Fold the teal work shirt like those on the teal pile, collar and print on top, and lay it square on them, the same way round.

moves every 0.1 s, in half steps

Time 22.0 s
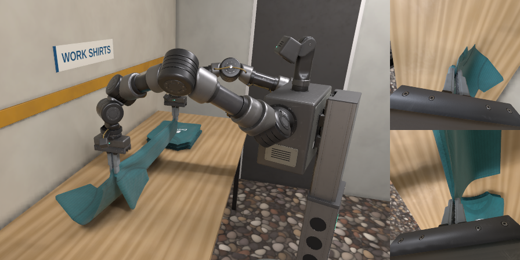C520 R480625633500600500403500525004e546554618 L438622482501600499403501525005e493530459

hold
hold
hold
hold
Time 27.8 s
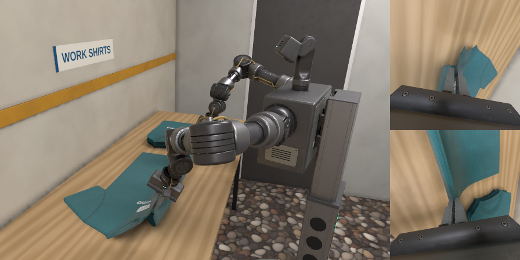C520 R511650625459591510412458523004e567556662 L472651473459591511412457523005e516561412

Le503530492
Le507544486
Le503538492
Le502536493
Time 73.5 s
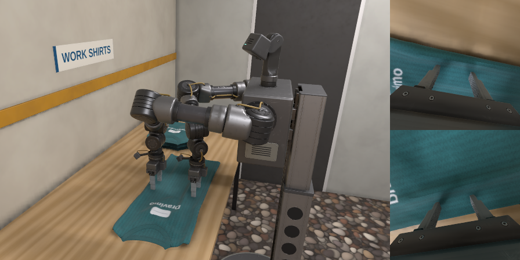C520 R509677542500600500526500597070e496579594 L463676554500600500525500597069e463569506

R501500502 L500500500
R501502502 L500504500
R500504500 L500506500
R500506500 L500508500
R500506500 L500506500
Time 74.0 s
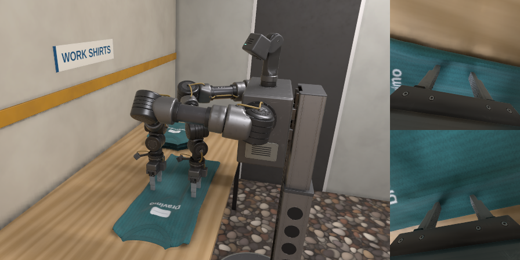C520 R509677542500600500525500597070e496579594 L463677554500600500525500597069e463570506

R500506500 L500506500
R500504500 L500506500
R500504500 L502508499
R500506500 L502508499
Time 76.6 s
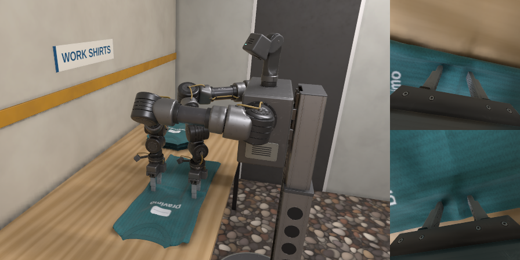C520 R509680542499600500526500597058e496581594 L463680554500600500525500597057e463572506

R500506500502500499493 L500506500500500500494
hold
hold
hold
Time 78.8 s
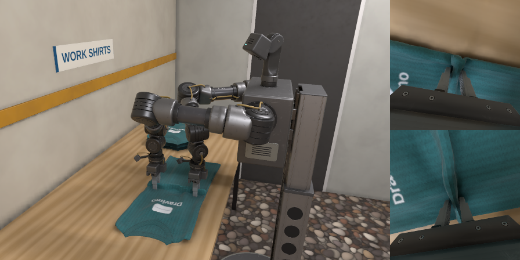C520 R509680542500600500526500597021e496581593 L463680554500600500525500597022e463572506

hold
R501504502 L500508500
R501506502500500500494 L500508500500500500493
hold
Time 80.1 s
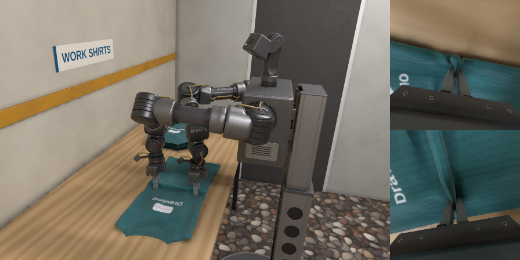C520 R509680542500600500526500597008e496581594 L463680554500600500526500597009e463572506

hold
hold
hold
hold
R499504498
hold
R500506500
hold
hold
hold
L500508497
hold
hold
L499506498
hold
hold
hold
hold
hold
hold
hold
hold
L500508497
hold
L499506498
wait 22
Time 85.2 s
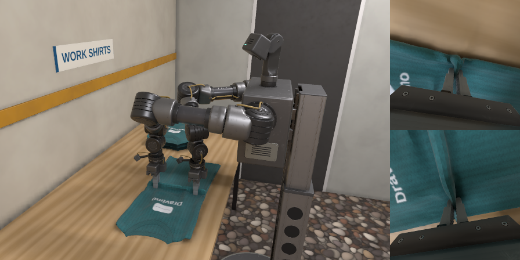C520 R509678542500600500525500597008e496581594 L463679554500600500525500597008e463571506

R500478500 L499478498
R500470500 L502470499
R500462500 L500462500
R501458502 L500456500
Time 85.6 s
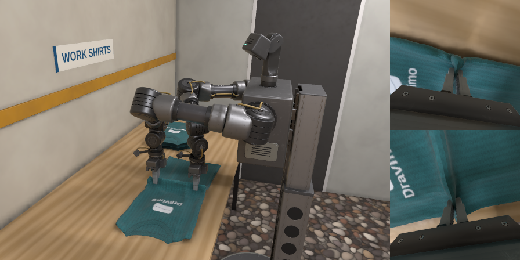C520 R509672542500600500525500597008e496576595 L463672554500600500525501597008e463567505

R500452500 L500452500
R500448500 L500448500
R500444500 L501444502
R500444500 L501444502
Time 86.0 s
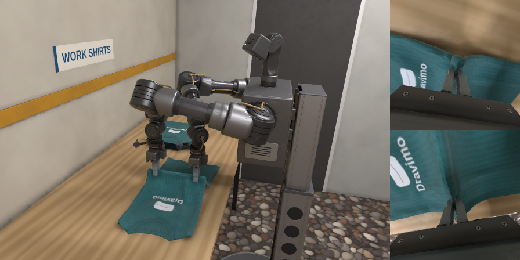C520 R509661542500600500525500597008e496569596 L463661554500600500525501597008e464559503

R503444500 L500444500e509456492
R500444500 L500444500e511454491
R500444500e511442504 L500444500e511456491
R500446500e516430500 L498444501e512460490
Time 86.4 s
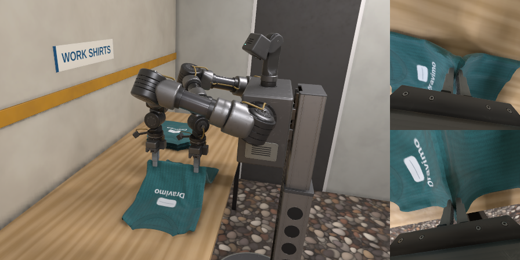C520 R509649542500600500525500597008e498559597 L463650554500600500525500597008e466550501

R500444500e515434503 L498444501e512460490
R500444500 L500444500e512462490
R498444501 L498444501e513462491
R496444501 L497444503e515462490
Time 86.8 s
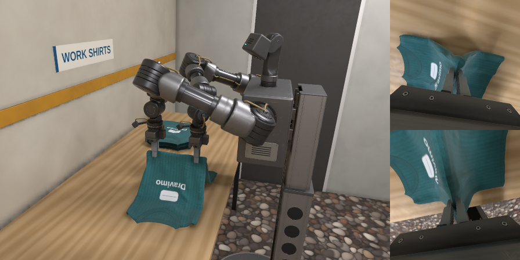C520 R509638542500600500525500597008e500548599 L463638554500600500525500597008e469542499

R496444501 L497444503e515464490
R497444500e519448507 L497444500e516464491
R497444500e526438506 L497444500e518464493
R497444500e526444506 L498444501e518464493
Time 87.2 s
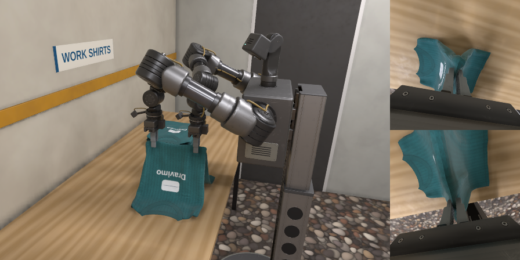C520 R508626542500600500525500597008e505537600 L462627554500600500525501597008e472535498

R497444500e521456509 L497444503e519466494
R497446503e519462510 L496444501e519466494
R496446501 L496446501e520468496
R494444502 L496444501e520468496
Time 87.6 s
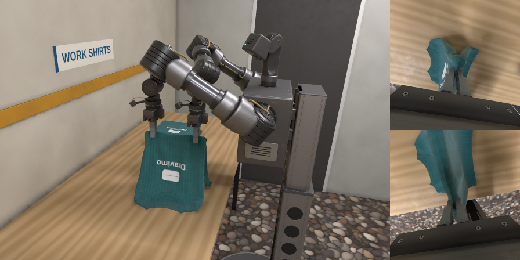C520 R507615543500600500525500597008e509529602 L461616555500600500525501597008e476528497

R494444502 L495444504e521468500
R494444502e529456507 L494444505
R493444504e536450506 L492444507
R490444506e535452507 L492444507
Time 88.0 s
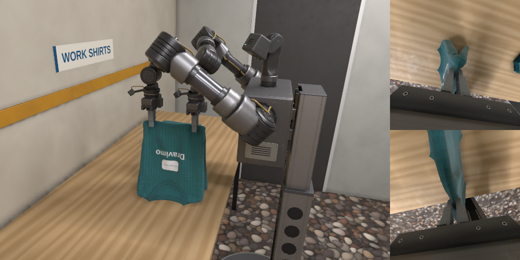C520 R505604543500600500525500597008e515520604 L460604556500600500525500597008e480522497

R491446508e528464508 L491446505
R488446508e526470506 L488446508
R488448508 L487448509e530470517
R487448509 L487448509e535464520
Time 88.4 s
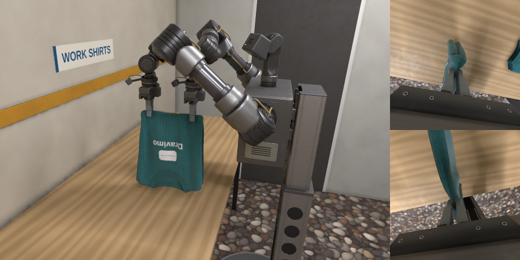C520 R503593545500600500525500597008e520513605 L457593557500600500525500597008e486516500

R489452509 L488450508e534468521
R490456506 L491454508e527478519
R491462505e530474495 L491462505e521484519
R491466505e534470494 L491468505
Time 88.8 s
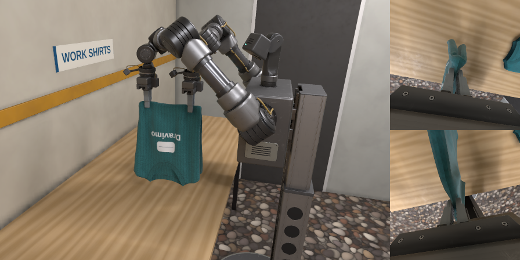C520 R501584546500600500525500597008e526508605 L455584558500600499525501597008e491511504

R494474505e529478497 L493474504
R495478504 L495478504
R497486503 L497486503
R497490500 L497492503
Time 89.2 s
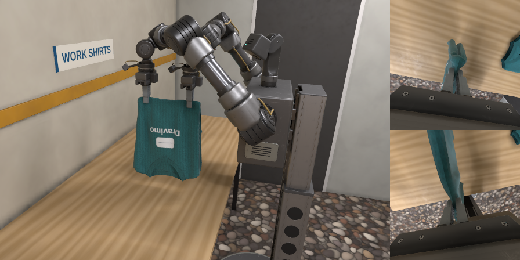C520 R500580547500600500525500597008e530505605 L454580559500600500525500597008e494509507

hold
hold
L502498499
R501500502
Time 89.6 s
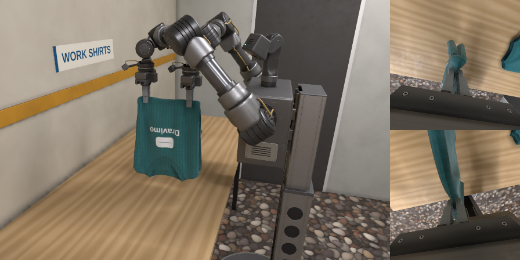C520 R500580547500600500525500597008e530505604 L454580559500600500525501597008e494509508

hold
hold
hold
hold
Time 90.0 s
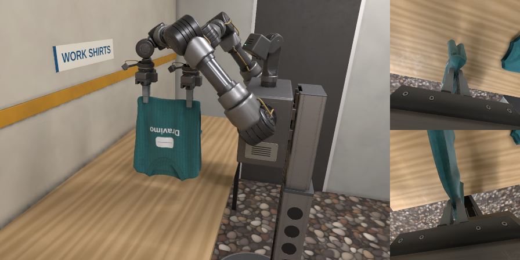C520 R500580547500600500525500597008e530505605 L454580559500600500525501597008e494509507

B500500497
B500500491
B500500484
B500500477
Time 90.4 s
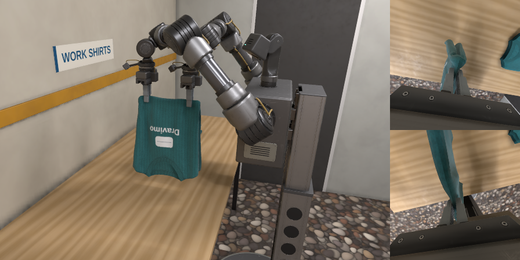C520 R500580550500600500528499596008e531505606 L455580563500600500528500596008e493509510

L501500504 B500500471
B500500464
B500500458
B500500453
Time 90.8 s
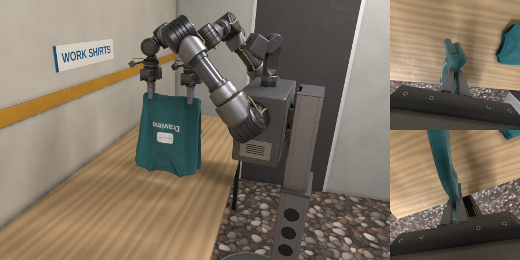C520 R501580560500600500539500592008e538505612 L458580579500600500539500592008e490509520

B500500448
R503500503 B500500442
L501498502 B500500437
L503498503 B500500432
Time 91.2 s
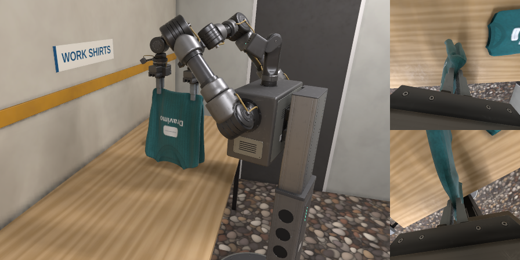C520 R505580576500600500555499584008e550505620 L465580602500600500555500584008e487509538

R501498502 B500500429
R501498502500502500500 B500500426
B500500422
B500500420
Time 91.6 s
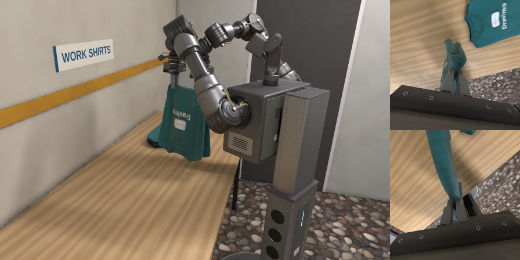C520 R513580595501600500573499569008e567505627 L481580629500600500572501569008e488509561

B500500417
B500500416
B500500415
B500500416
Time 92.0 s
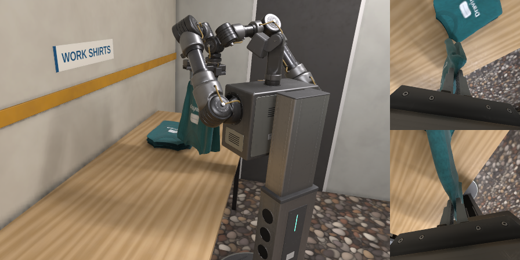C520 R528580612501600500588500548008e588505630 L506580654499600500587501549008e495509586

B500500416
B500500416
B500500417
B500500419
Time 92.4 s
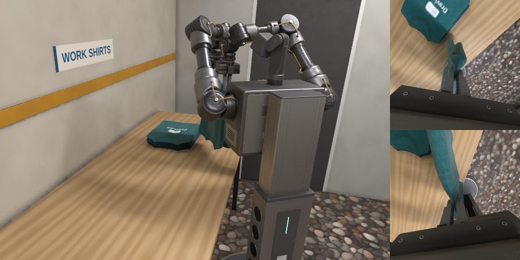C520 R546580626501600500597500525008e609505628 L535580671499600500597501525008e507509609

B500500421
B500500426
B500500429
B500500433
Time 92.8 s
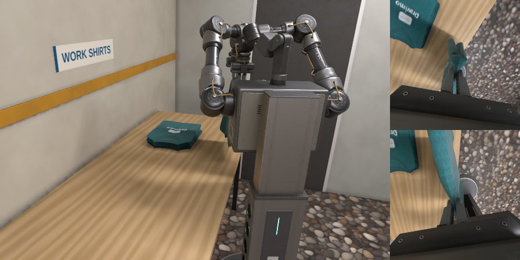C520 R565580633500600500600500503008e627505621 L564580680499600500600501503008e524509626

B500500436
B500500442
B500500446
L499500498 B500500452
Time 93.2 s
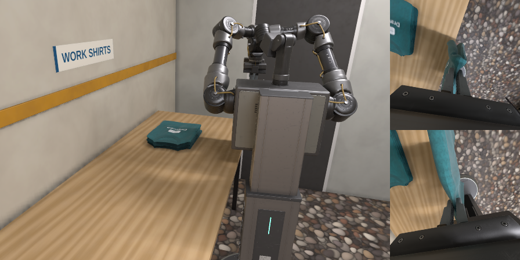C520 R580580636500600500599500485008e639505613 L588580683499600500599501486008e539509636

B500500459
R496500498 L497500500 B500500464
B500500470
L497498500 B500500477
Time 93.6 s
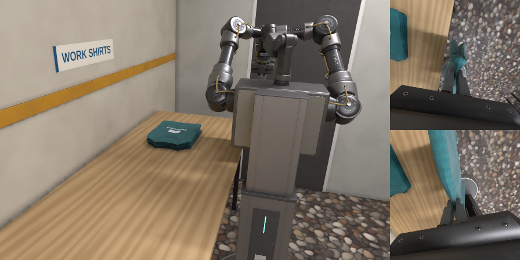C520 R589580637500600500597500475008e646505607 L601580682499600500597501476008e549509642

B500500484
L497498500 B500500491
B501500496
L497500500 B506500499
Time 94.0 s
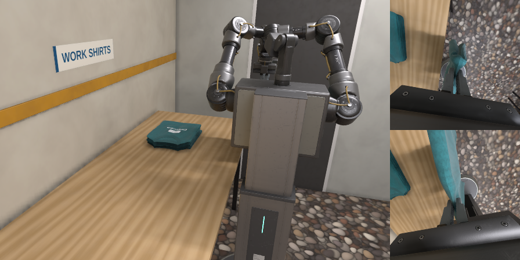C520 R591580637500600500596500473008e648505605 L605580682499600500596501473008e552509643

B515500500
R501500504 B526500501
B535500501
B543500500
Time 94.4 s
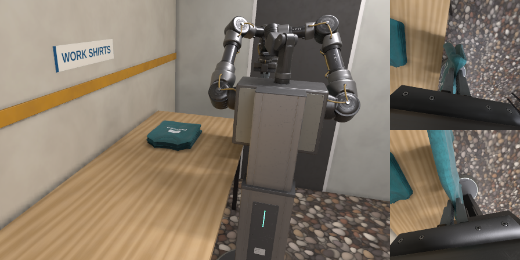C520 R594580648501600500596499473008e651505615 L608580693500600501596501473008e555509653

B551500500
B557500500
B562500500
B565500500
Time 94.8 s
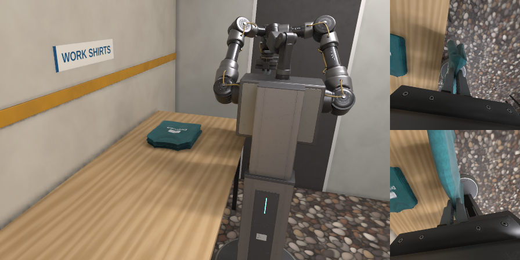C520 R601580673500600500596499473008e657505638 L615580718500600500596501473008e561509676

B568500500
B569500499
R500500500500500500500 B568500499
B566500500
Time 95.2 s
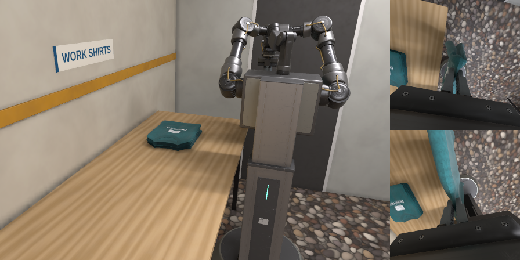C520 R610580702500600499596499473008e666505667 L623581747499600500596501473008e570509704

B563500500
B557500500
B551500500
B545500500
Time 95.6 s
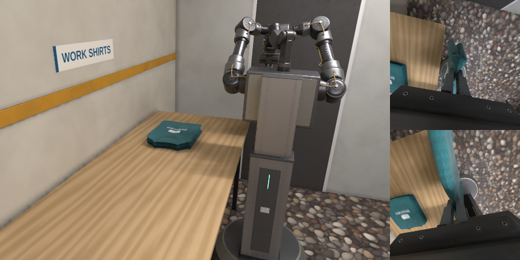C520 R616580725500600499596499473008e673505691 L630581770499600500596501473008e576509729

B537500499
B527500499
B518500500
hold
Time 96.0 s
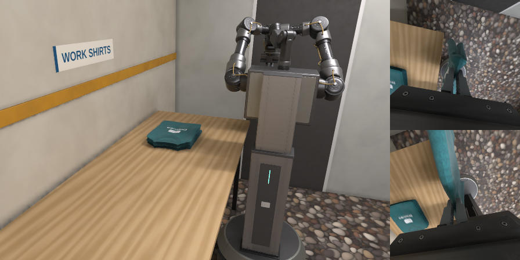C520 R620580736500600499596500473008e676505703 L633581781499600500596501473008e580509741

L498496491502500499500 B502500502
B501500507
B502500514
B503500521
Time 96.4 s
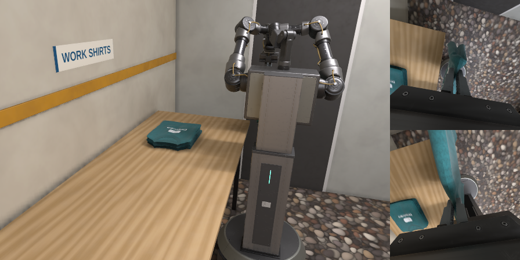C520 R617580735500600500597500475008e675505705 L629580781500600501597500476008e578509741

B505500526
L497500503 B507500531
L497498500 B507500537
R499498498 B508500543
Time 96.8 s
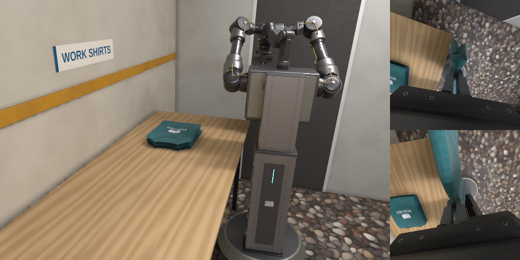C520 R609580738500600500599500485008e670505713 L616580785500600500599500486008e570509740

B509500548
R497500500 B510500553
R498500501500498500500 B510501558
R497500500 L497500500 B511501562
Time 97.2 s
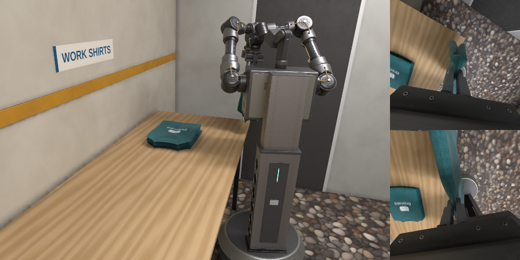C520 R594580740500600500600500503008e660505724 L594580787500600500600500502008e556509735

B513501565
B513501569
B514501573
B514501576
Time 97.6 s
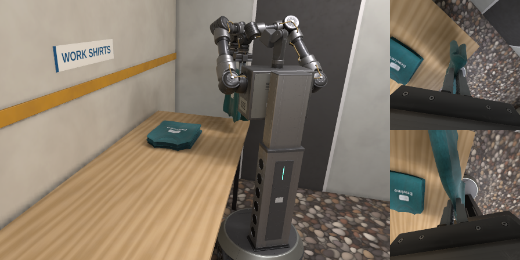C520 R576580738500600500597500523008e643505737 L565580784500600500597500523008e540509726

L499498498 B515501579
B515501582
B515501582
B516501583
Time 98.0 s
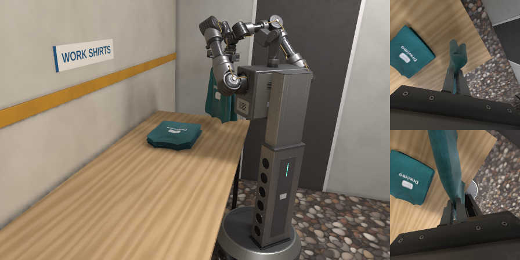C520 R555580732501600500588500547008e621505747 L534580774500600500589500546008e524509711

B516501585
B516501586
B516501586
B516501585
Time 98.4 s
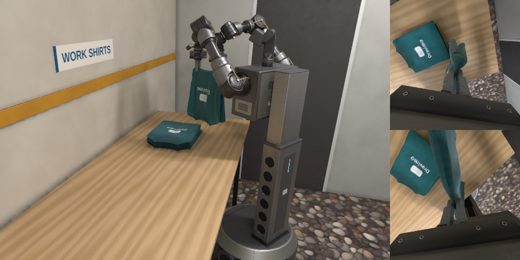C520 R536580720500600500573500568008e596505751 L505580755500600500574500568008e511509692

B516501584
B516501584
B515501581
B515501579
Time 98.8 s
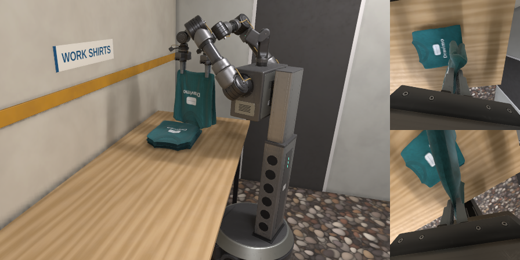C520 R521580704500600500554500584007e571505749 L482580730500600500555500584008e504509670

B514501577
B514501574
B513501570
B513501566
